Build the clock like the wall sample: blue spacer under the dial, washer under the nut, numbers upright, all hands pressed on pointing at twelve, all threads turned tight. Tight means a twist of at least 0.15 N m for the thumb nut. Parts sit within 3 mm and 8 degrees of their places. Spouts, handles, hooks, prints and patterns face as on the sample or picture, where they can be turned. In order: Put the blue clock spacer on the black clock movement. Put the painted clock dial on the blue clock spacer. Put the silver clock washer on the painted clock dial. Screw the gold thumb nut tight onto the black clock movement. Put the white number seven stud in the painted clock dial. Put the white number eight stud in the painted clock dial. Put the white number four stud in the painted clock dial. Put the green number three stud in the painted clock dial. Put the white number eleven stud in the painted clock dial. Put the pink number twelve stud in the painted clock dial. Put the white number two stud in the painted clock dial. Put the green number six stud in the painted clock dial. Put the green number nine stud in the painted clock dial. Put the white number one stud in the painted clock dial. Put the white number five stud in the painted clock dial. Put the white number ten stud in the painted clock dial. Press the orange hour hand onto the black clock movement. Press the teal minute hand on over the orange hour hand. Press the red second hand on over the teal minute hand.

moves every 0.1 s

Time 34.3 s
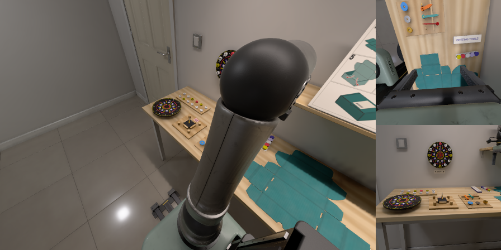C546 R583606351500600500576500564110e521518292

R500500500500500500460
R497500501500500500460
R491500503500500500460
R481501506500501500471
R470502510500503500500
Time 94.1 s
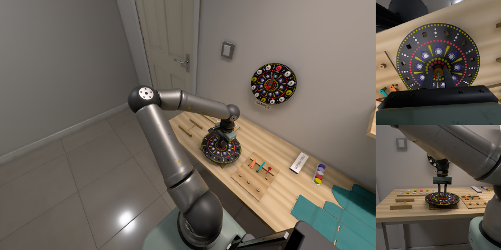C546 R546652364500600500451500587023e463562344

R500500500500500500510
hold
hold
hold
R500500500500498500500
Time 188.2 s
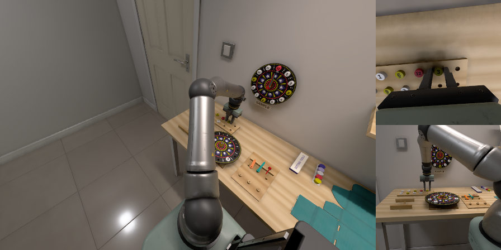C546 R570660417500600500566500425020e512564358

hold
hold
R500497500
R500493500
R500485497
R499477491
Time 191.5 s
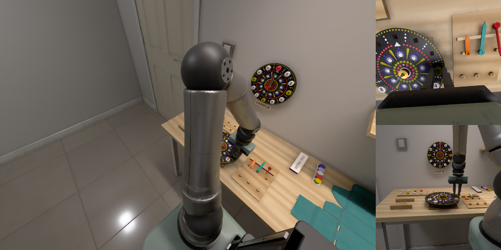C546 R561652346500600502565501424019e507525317

hold
hold
R500504500
R500507500
R500508500
R500508500
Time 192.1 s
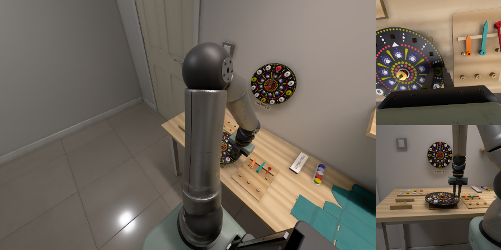C546 R561654346500600502565501424019e508526319

hold
hold
hold
R500503501
R500501501500500500512
hold
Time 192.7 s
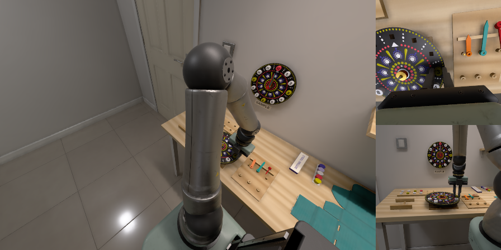C546 R561653346500600502565502424031e508526319

hold
R500500500
R500499500
R500495500
R499489501
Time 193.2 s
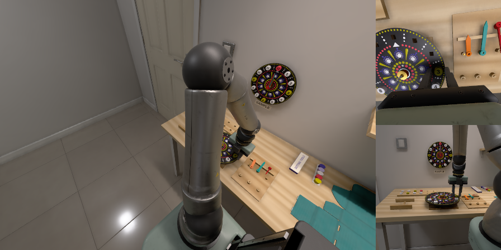C546 R561653346500600502565501424031e508526318

R498482509e490497493
R498478520e488499496
R496480534
R495483545499500500500
R493489552499499500500
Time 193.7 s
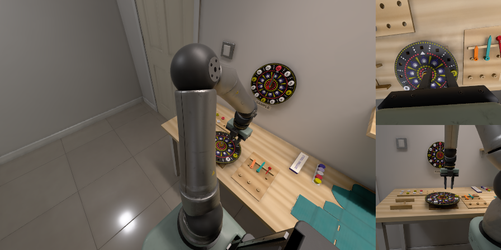C546 R559642364500600501565501424031e502527319

R493493553
R494497553
R493500553500500500500
R493503553
R494505553
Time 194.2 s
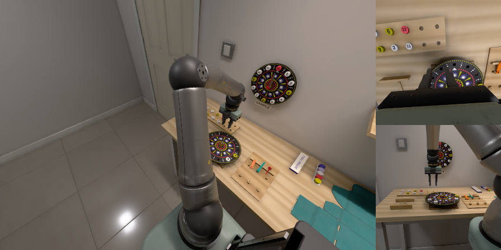C546 R556641393500600500565500424031e499538336

R494510552500499500500
R494514550e501532532
R494519544e502532529
R496523536e504529524
R498521522e504521517
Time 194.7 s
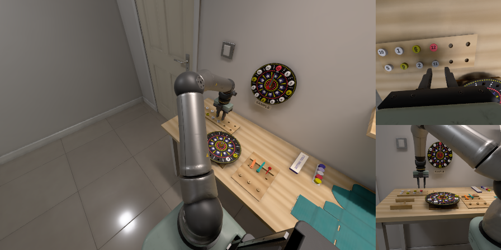C546 R553651417500600500566500425031e500555352

R500516509e502511509
R499509502e501505504
R500505500e500502501
R500502499
hold
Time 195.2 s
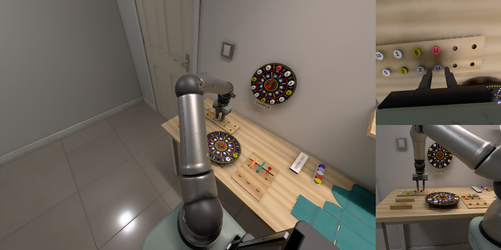C546 R553655418500600500566500425031e500558354

R500500500
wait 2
R500505500
R499510501
R499512501
R500510500
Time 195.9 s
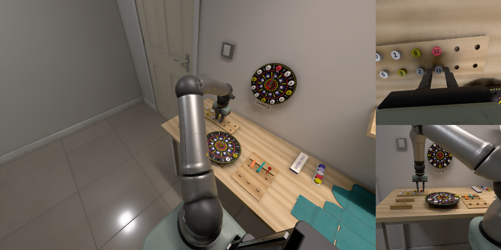C546 R553658418500600500566500425031e501560355

R500507499
hold
R500501500
R500500500500500501469
hold
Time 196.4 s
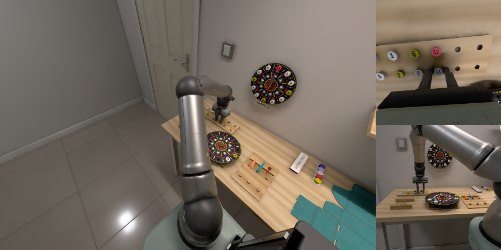C546 R553660418500600500566500425029e501560356

hold
hold
hold
R500496500
R500490500
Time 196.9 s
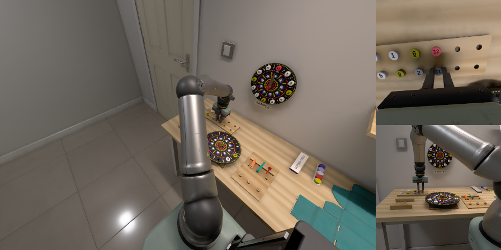C546 R553659418499600500566501425020e501560356

R500483496
R501478490
R502476477
R502478464
R501484455
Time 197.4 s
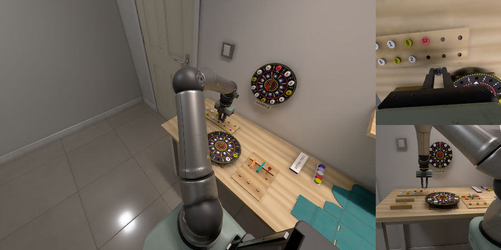C546 R553647406499600501566501425019e500549347

R502492452499501500500e493474474
R502499455
R502504462
R502507475
R501508487
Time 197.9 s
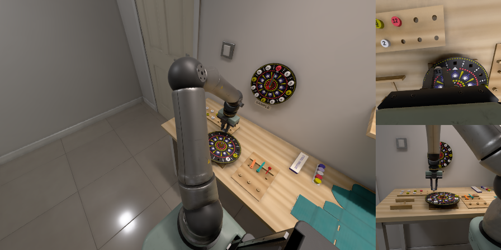C546 R554648386499600500565501424019e498538336

R500507495
R500505499
hold
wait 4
R499501500
R498501499
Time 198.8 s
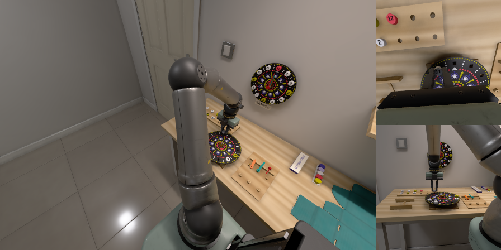C546 R554650385499600500565500424019e498539337

R498502499
R500502500
R500504500
R500505500
hold
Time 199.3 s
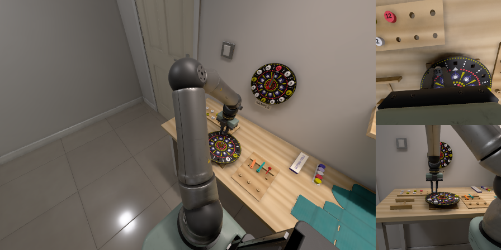C546 R553652385499600500565500424019e498539338

hold
hold
R500504500
R500507500
R500508500
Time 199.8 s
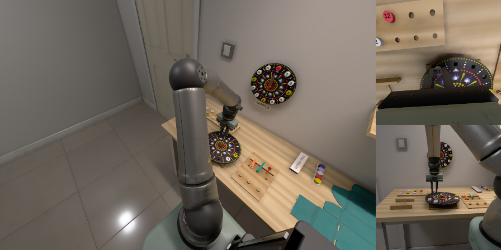C546 R553653385500600500565500424019e499540338

R500508500
hold
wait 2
R500503500
R499501500500500499512
hold
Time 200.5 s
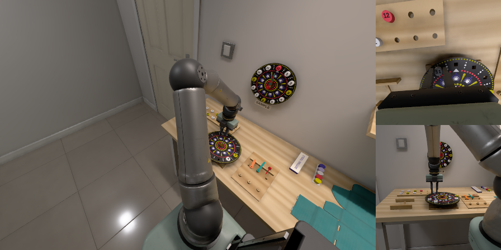C546 R553653385500600500565500424031e498540338

R500500500500500500500
hold
R500499500
R500495500
R500489500
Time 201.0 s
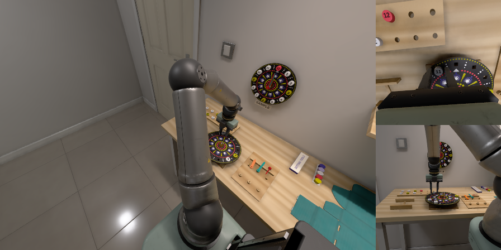C546 R553653385500600500565500424031e498540338

R501481505
R503476514
R505476528
R508479540
R510488548
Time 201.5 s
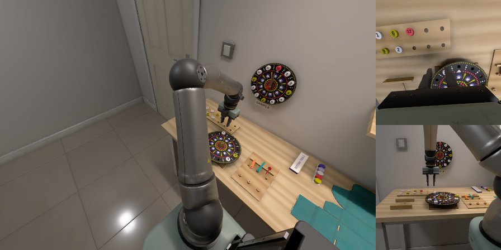C546 R556641397500600500565500424031e499541339

R510498550e510530531
R510508550500499500500e512535533
R509515547e516537531
R508524538e516535526
R506529528e513530520
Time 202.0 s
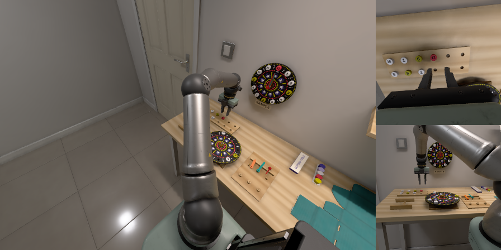C546 R561646422500600499566499425031e507560356

R503525516e507520513
R501517506e502510506
R500510501
R501506500
hold
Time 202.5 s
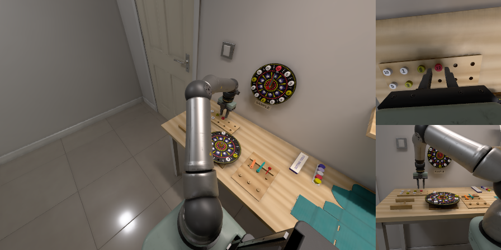C546 R562655427500600500566500425031e509566360

hold
hold
R499505500
R499510499
R500512499
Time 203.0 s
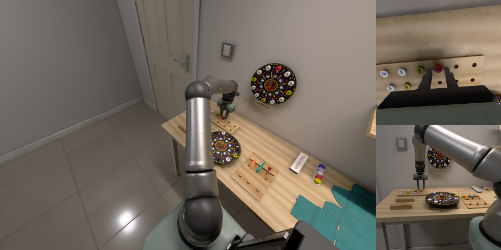C546 R562658426500600500566500425031e509567360

R500511500
R500507500
R500503500
hold
R500500500500500500469
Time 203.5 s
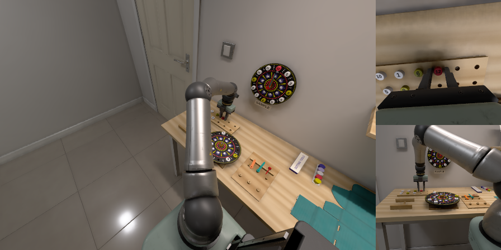C546 R562660426500600500566500425031e509568361

hold
hold
hold
R500499500
R500495500
R500489499
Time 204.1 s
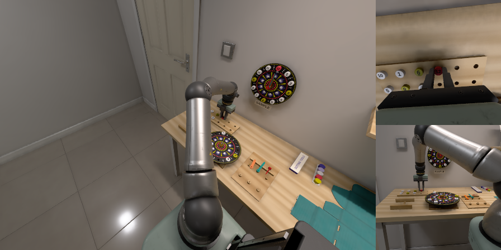C546 R562659426500600500566500425020e509568361

R500482495
R501476487
R501474473
R502477460
R502483452e489466474
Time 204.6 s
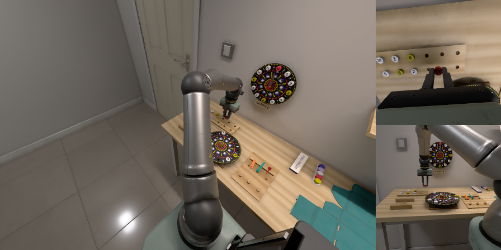C546 R563646412500600500566500425020e506555353

R502489448e490469473
R502495448e493472473
R502499448e497474474
R502504452e499479478
R502509459e501485483
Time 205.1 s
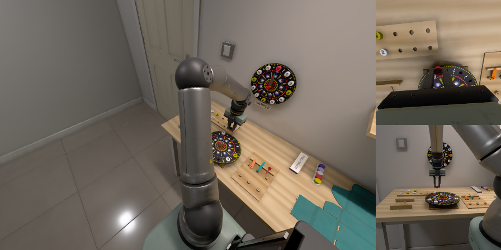C546 R563646384500600500566500425020e503539338

R502511473500501500500e502493491
R501510486
R500508495
R500505499
R500502500
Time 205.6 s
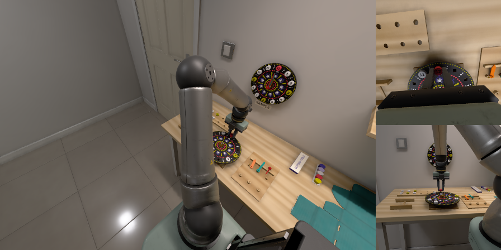C546 R563650379500600500565500424020e503538336

R500501500
hold
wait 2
R500501500500499501500
R500503500
R500504501
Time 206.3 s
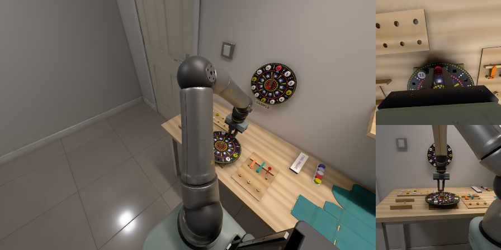C546 R563651379499600500566501425020e504538337

R499504501
R500502500
hold
R500500500
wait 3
R500504500
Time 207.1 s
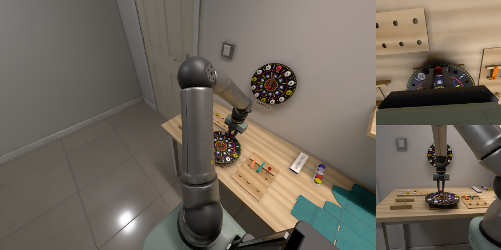C546 R563652379499600500566501425020e504538337

R500507500
R500508500
R500508500
R500507500
hold
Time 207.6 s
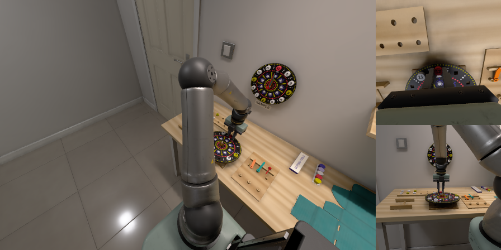C546 R563654379499600500566501425020e505539338

hold
R500502500
R500500500500500500511
hold
hold
hold
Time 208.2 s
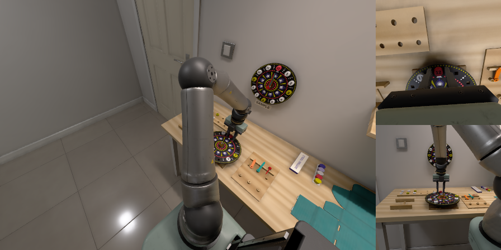C546 R563654379499600500566501425031e505539338

R500499499
R500495499
R500490501
R498482506
R495475512
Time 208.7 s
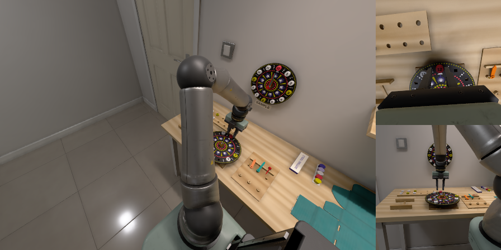C546 R562647380499600501566501425031e504538336

R490474524
R486477536
R483485544
R481492547e490519520
R481499548
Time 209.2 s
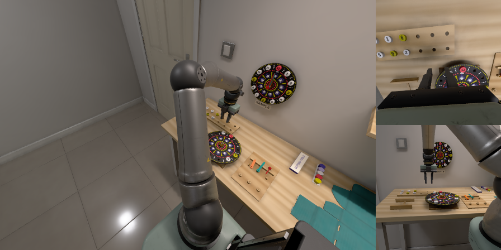C546 R554638402499600500566501425031e499542340

R481504547
R483511545500500499500
R482518544
R486525535
R491529525
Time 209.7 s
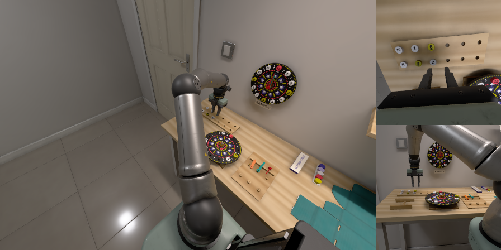C546 R546648425500600499566499425031e498557353

R495524514
R498517505
R500509501
R500506500
hold
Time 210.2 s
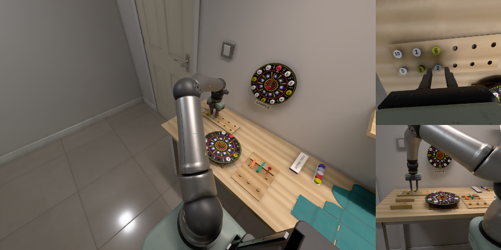C546 R545655427500600500566500425031e498563357

hold
R500500500
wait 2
R499505500
R499510501
R500511501
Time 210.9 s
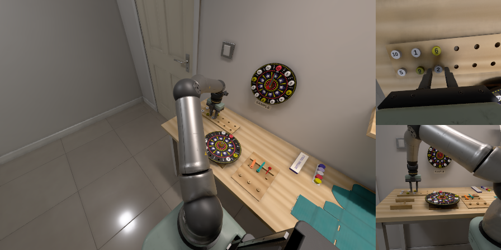C546 R544658428500600500566500425031e498564358

R500510500
R500507500
hold
hold
R500500500500500500469
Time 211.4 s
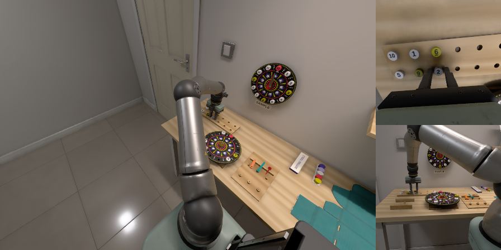C546 R544660428500600500566500425025e499565359

hold
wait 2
R500499500
R500495500e497500500
R500490499
R501484496
